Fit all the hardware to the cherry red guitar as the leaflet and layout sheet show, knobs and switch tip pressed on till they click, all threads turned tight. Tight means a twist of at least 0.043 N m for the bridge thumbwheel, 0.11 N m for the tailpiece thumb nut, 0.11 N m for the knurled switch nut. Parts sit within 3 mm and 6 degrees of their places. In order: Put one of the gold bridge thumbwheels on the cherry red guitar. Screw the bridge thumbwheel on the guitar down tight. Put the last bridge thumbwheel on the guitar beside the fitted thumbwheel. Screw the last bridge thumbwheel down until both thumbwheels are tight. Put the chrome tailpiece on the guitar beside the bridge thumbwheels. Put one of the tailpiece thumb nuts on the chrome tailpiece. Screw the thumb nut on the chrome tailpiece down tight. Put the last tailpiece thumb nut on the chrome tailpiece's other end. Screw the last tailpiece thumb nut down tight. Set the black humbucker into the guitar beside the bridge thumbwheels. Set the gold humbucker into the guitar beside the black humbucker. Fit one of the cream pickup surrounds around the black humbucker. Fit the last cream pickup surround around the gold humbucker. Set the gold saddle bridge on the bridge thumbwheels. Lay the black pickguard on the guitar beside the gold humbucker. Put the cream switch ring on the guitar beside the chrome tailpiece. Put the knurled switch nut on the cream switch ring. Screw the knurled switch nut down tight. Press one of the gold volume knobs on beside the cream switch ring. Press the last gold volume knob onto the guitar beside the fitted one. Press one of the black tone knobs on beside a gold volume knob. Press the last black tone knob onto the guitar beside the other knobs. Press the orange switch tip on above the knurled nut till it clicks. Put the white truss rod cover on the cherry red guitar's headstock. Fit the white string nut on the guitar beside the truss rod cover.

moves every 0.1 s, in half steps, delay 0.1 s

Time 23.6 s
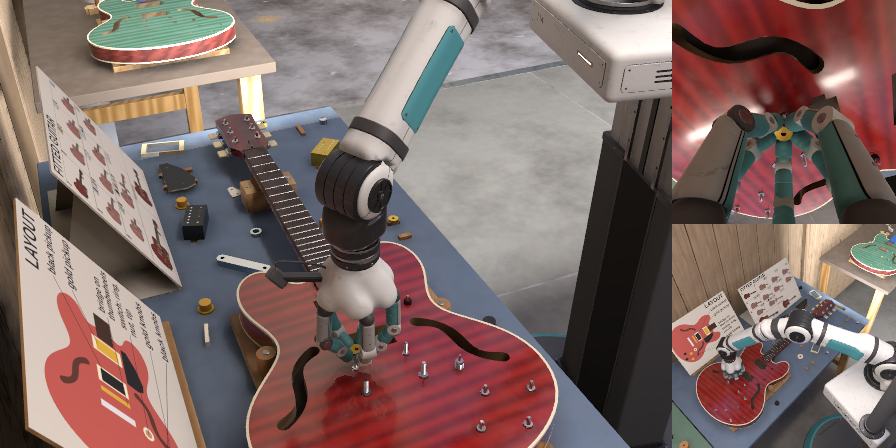C534 R499676435500600500584500555014t500485645i515495645m509512646r491511646l485495646e555554498

hold
R501500502i496501498m498496498r503495497
R499502503
R497506504
R497506504
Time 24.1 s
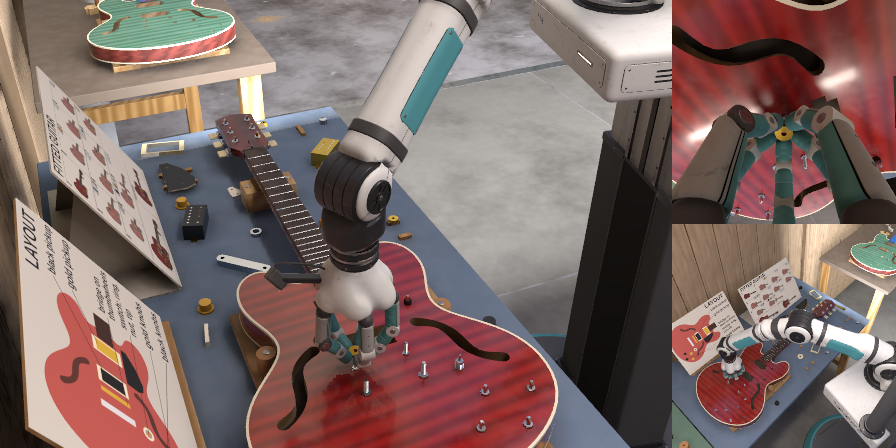C534 R499677435500600500584500554014t500485645i515495645m510512646r491512646l485495646e554555498

R501506502500502500500
R501506502
R504508503
R502508504
R502510504t500505498i495502498m497496498r503494497l503500499
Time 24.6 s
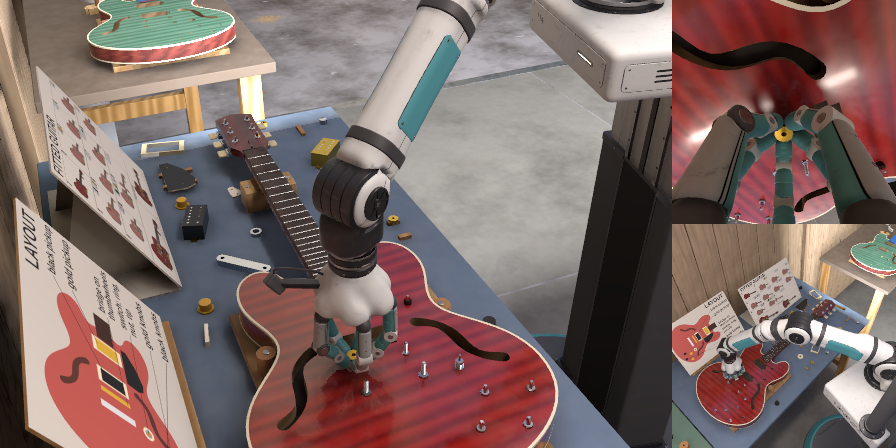C534 R498679435500600500584500554014t500485645i515495645m510512646r492511646l485495646e554557498

R502514504t500505497i494502497m496496497l504500498
R504512503t500506497r504494496l505501498
R503506501t500501499m496496497r503498498l505502497
R502504504t500498501i501500500m499499499r501500500l501501499
Rt500498502i501500501m499500500r500501501l500501500
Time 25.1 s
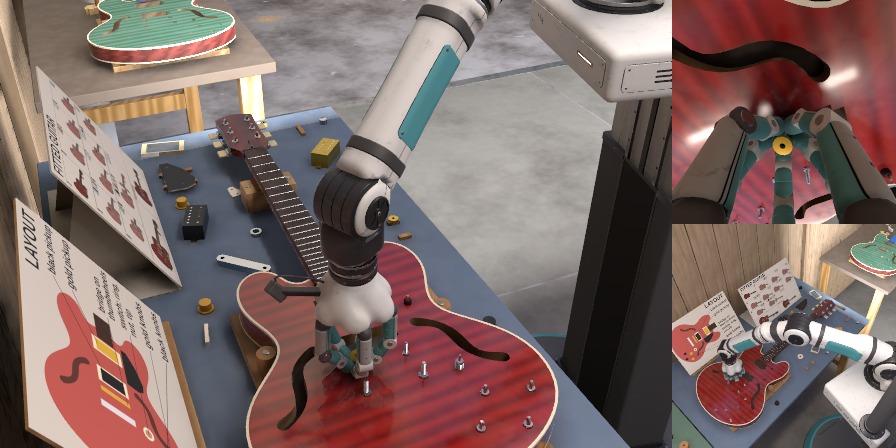C534 R499682435500600500584500554006t500489643i511496644m507509644r494508644l488495644e554559497

Rt500499501m499499500r501500500l500501500
Rt500497502i503499502m501502502r498504502l498500502
Rm502503502r499503502l497500502
Rt500501500i498501499m499498499r502499499l502501499
Rt500504498i494502497m496495497r504495497l505502497
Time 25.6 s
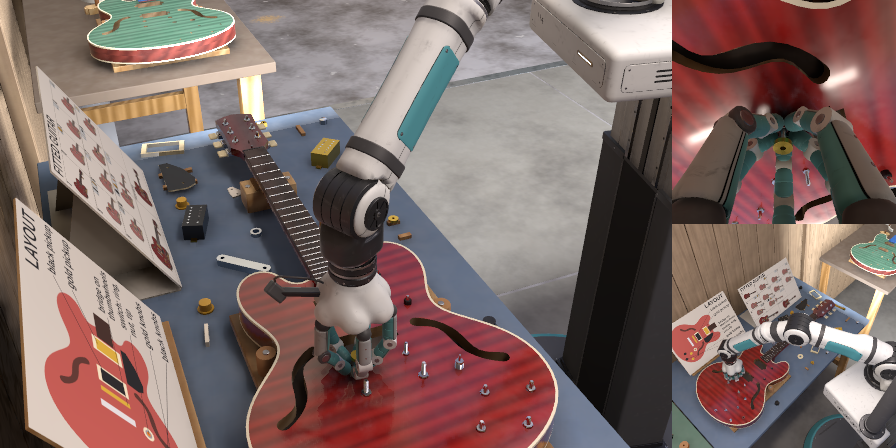C534 R498682435500600500584500554012t500485646i514495646m508511646r492511646l486495646e553559497

R504498503500506500500l506502497
R503498501500524500500t500504498i494502497m496495497r504495497l505502497
R503496501498546501500t500502499i496502498m497497498r503496498
R504496503498574501500t500498502i503500502m501502502r498503502l497499502
R502496504500596500500t500498501i502500501m500501501r499501501l498500501
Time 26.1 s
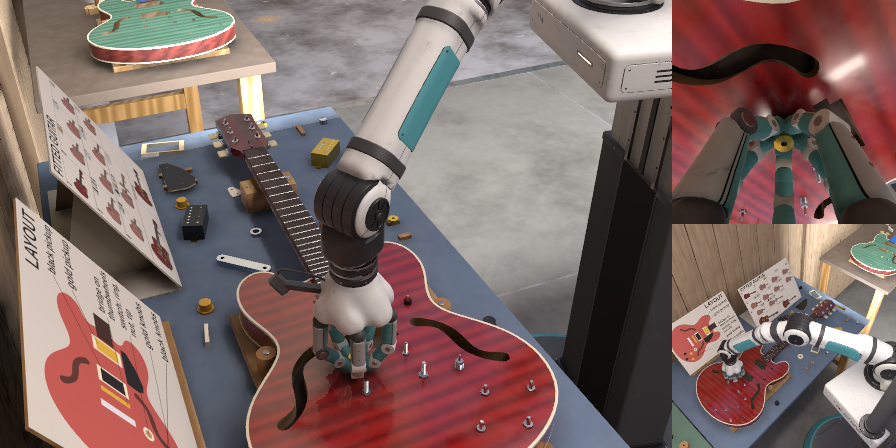C534 R499682435500600500595500532006t500488644i511496644m507508645r494508645l489496644e554559497

R501498502500604500500t500502500i497501499m497497498r502497498l503501499
R501498502500606500500t500500501i500500501m500501501r499501501l500500501
R503498501500606500500t500501499i498501499m498498498r502498498l502501499
R504498503500608500500t500504498i494502497m496494497r504494497l506502497
R504498503500608500500t500505497m495494496r505494496
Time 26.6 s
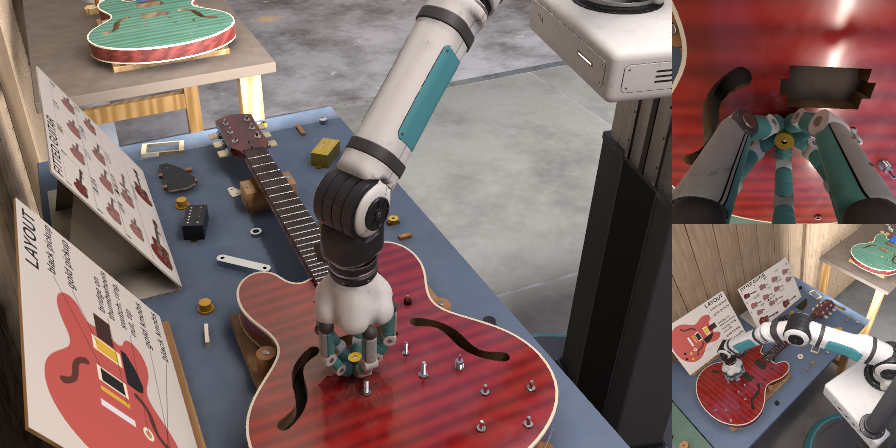C534 R499682435500600500580500440008t500487646i512496646m507509646r493509645l488496645e554559497

R502498504500606500500i493502496m495494496r505494496
R501498502500606500500l505502497
R502496504498606501500
R502496504498606501500i495502497
R502496504500606500500
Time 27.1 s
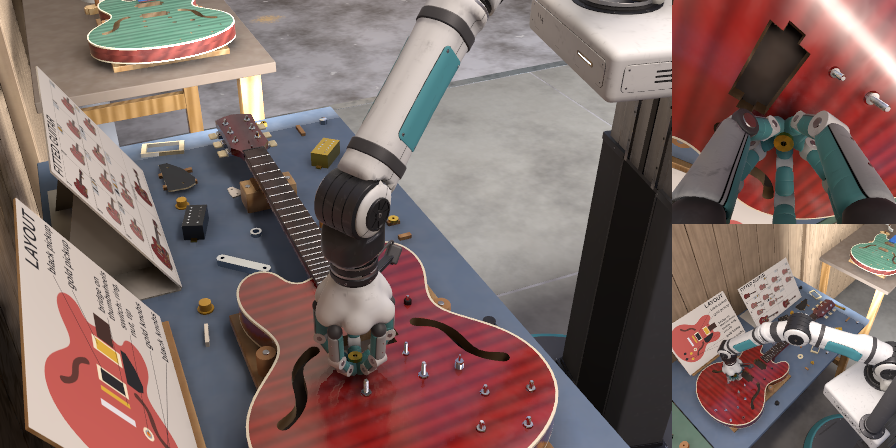C534 R499682435500600500495500400003t500489645i510498644m505507644r496508644l490496644e554559497

R502498504500606500500
R502498504500606500500
R502496504500606500500m496496497
R502496504500608500500
R502498504498608501500
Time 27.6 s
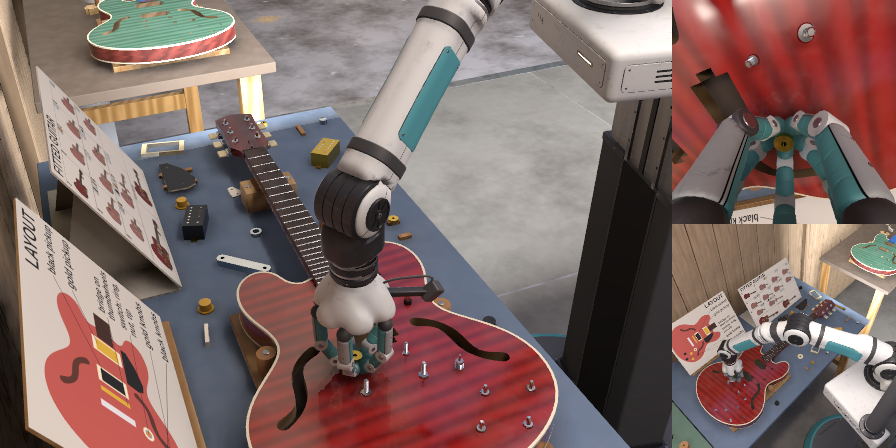C534 R499682435500600500414500448003t500489645i510497644m506507644r496508644l490497644e554559497

R502498504498606501500
R502498504500606500500
R502498504499606498500
R504496503500606500500r502496498l503501499
R504496503500606500500m497497498r501496498l502500499
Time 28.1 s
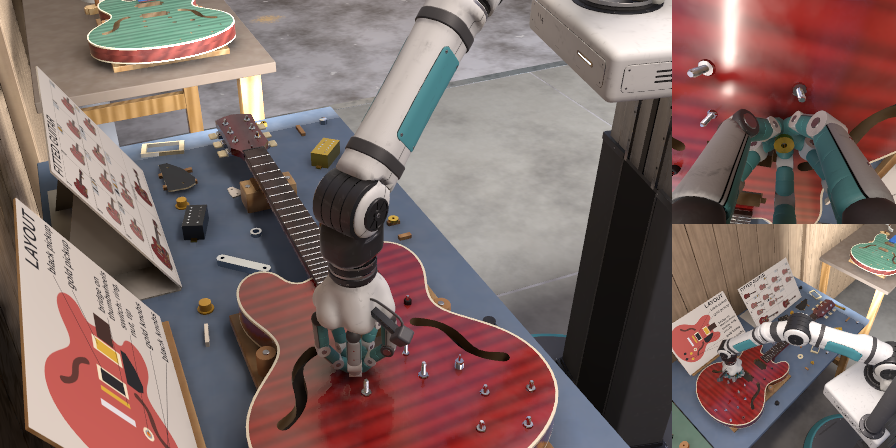C534 R499682435500600500410500543001t500490644i508496643m506506644r496507644l491498643e553559497

R504498503500606500500
R504498503498606501500i498502499
R503498501500606500500t500501500m497499499r500497499l501499500
R503496501500608500500i499501500
R501498502500606500500r500498499
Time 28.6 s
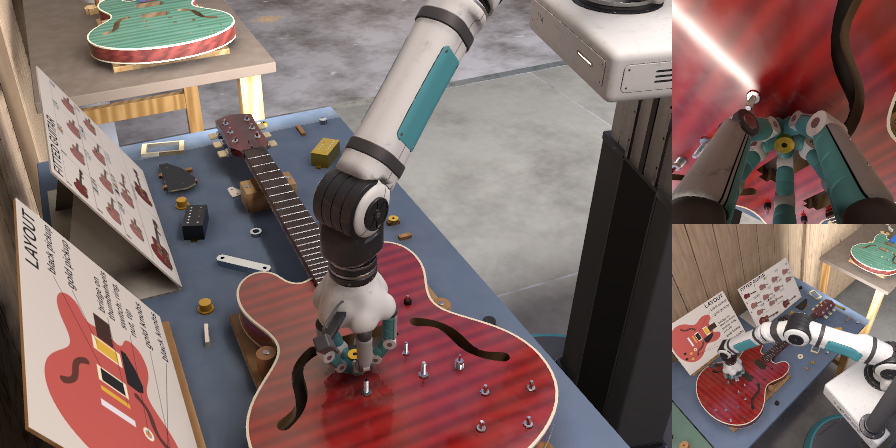C534 R499682435500600500485500599002t500490644i508496644m506506644r496507644l491497644e553559497

R503498501500588500500t500499500i500501500m498499499r500498500l500499500
R503498501500566500500i501500500m499500499r499500500l499499500
R501498502499538503500t500498501i502500501m500501500l498499501
Ri503500501r499501500
R503496501500502500500t500501500i500501499m499499499r500498499l501501499
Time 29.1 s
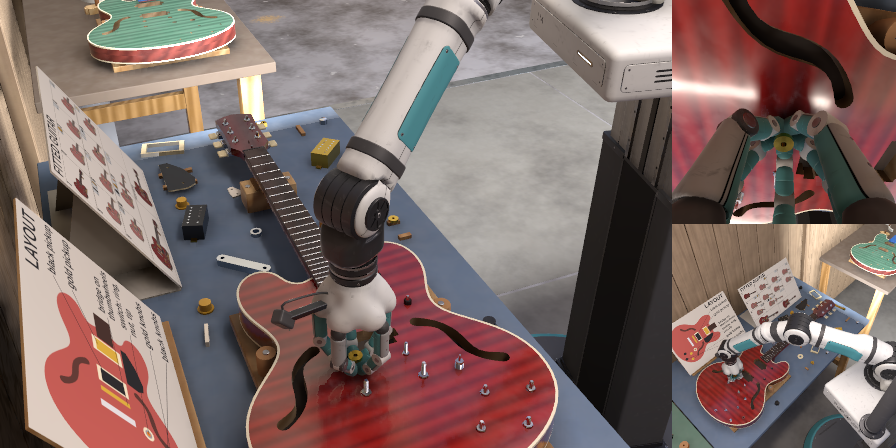C534 R499682435500600500544500590004t500489645i510496645m505507645r495508645l489496645e553559497

Ri498501499m498498499r501497499l502501499
R502498504
Ri498500499m499498499r501498499l501500499
R502498504500496500500t500499500i500500499m501499500r499500500l500500499
R501498502500490500500t500496501i504499501m503503501r497504501l497499501
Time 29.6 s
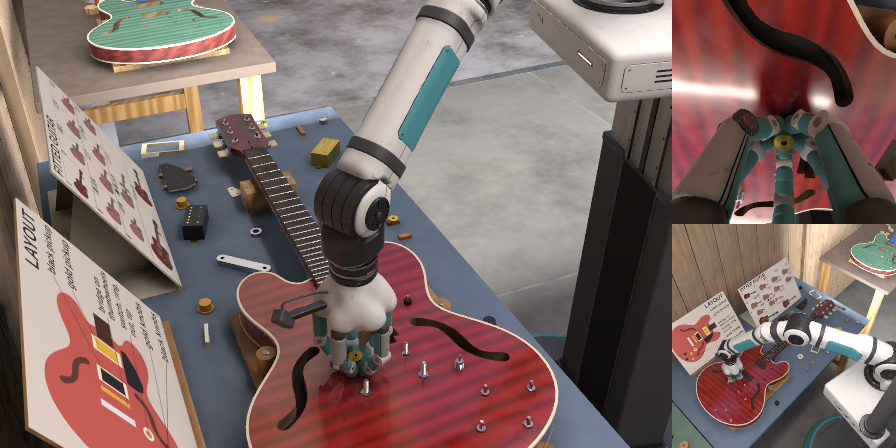C534 R499682435500600500544500590005t500488645i511496645m505508645r494508645l488496645e554559497

R501498502500476500500t500493501i506498501m505506501r495507501l494498501
R502496504500460500500t500493501i506498502m505506501l494498502
R504494503500432500500t500494501m505506501l496499501
R504490503500408500500t500496501
R501488502500396500500t500499500m501501500
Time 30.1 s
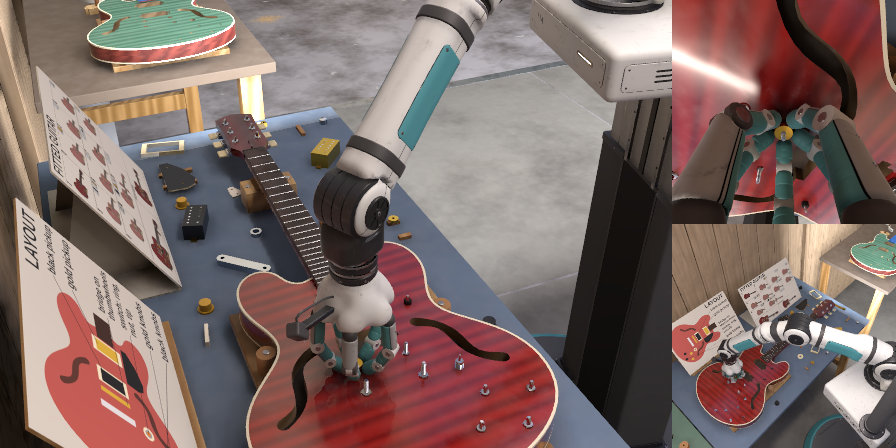C534 R499681435500600500505500600021t500481646i517494647m511515646r490515646l482494646e554559497

R501490502498394501500
R501490502498394501500t500501500
R502492504500394500500
R502494504500394500500
R502496504500394500500
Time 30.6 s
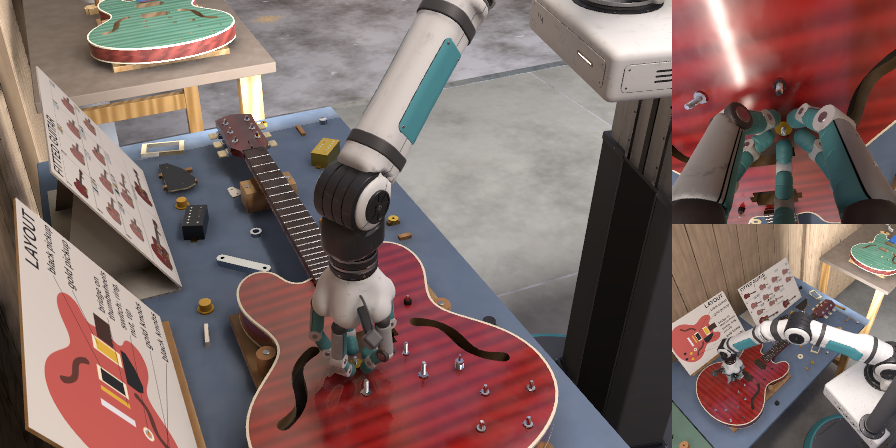C534 R499680435500600500420500560022t500481647i518494647m511515647r489515646l482494646e554557497

R501496502500394500500
R504498503500394500500
R504498503500394500500
R501496502500394500500
R501496502500394500500
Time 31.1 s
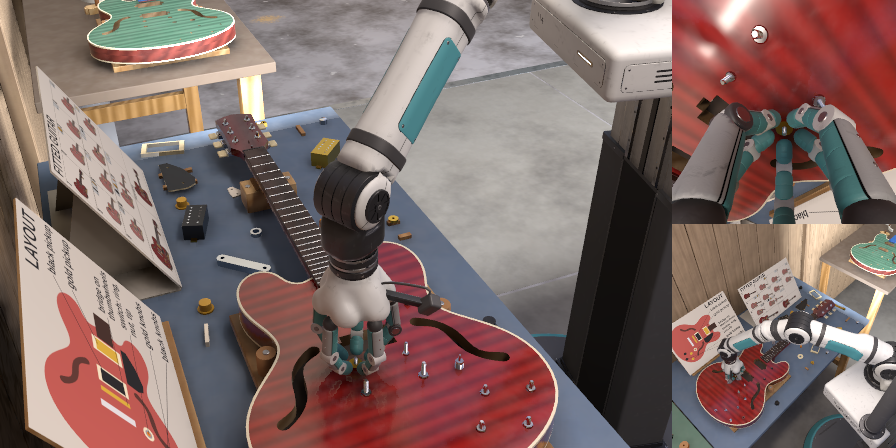C534 R499679435500600500405500468022t500481647i518494647m511515647r489515646l482494646e554557497

R502498504500394500500
R502500504500392500500
R501500502500392500500
R503502501500394500500
R503502501498394501500
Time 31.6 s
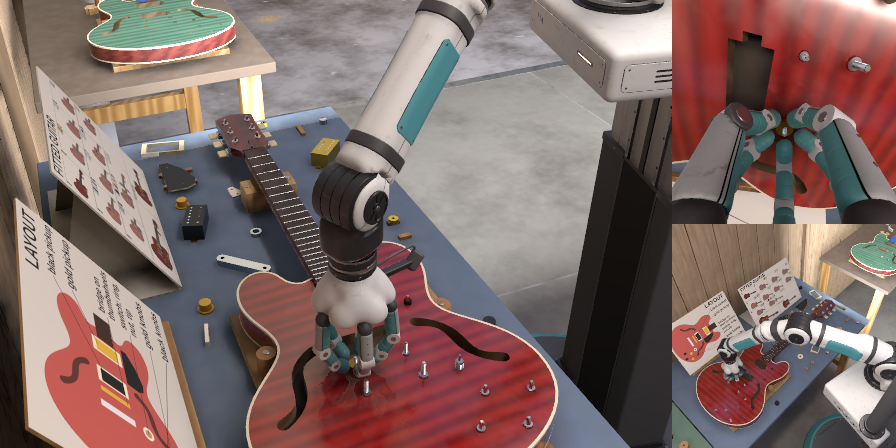C534 R499680435501600500475500403022t500481647i518494647m511515647r489515646l482494646e554558497

R502502504498394501500
R502500504501394502500
R502502504501396502500
R503500501500416500500
R501498502500440500500
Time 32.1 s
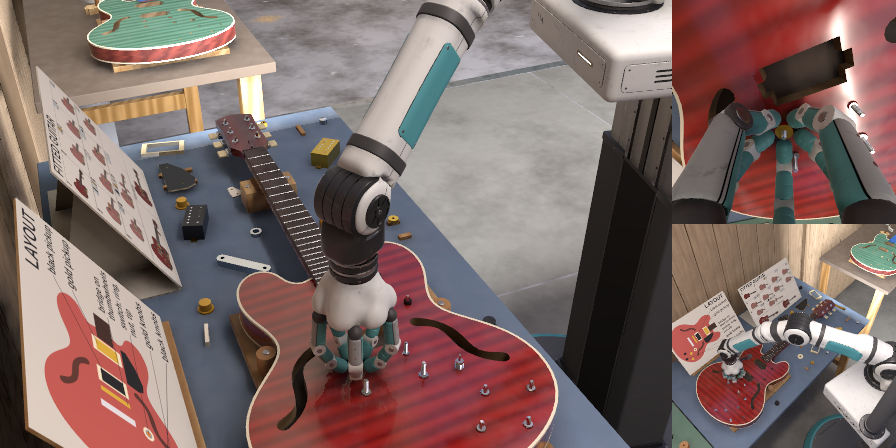C534 R499681435500600500564500423022t500481647i518494647m511515647r489515646l482494646e554558497

R502498504500468500500
hold
hold
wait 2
R503498501500504500500t500502500i498501500m499499500r500500501l501500500
R503498501500514500500t500505500i495502500m497496500r502497501l504501500
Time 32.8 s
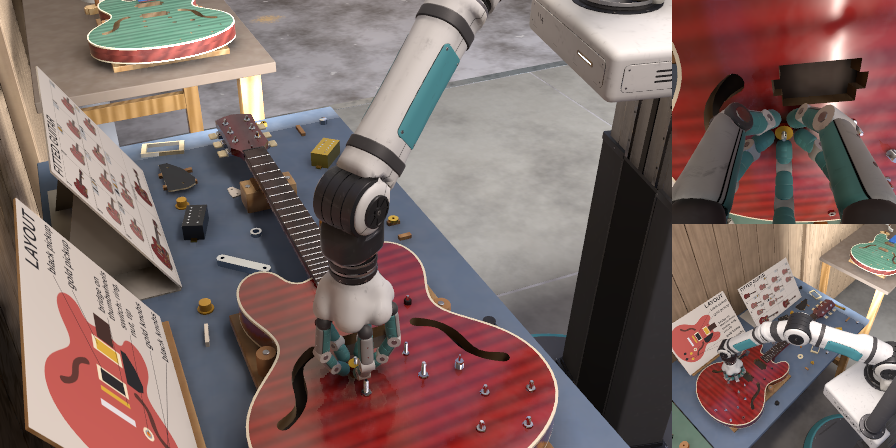C534 R499681435500600500578500438022t500481647i518494647m511515647r489515646l482494646e554558497

R501496502500532500500t500505500
R501496502498552501500t500501499i498501499m499499499r501498499l501501499
R502498504498576501500t500503498i493502496m497496497r504495496l505502497
R502498504500596500500t500506496i490503494m495493495r505492494l508502495
R501496502500608500500
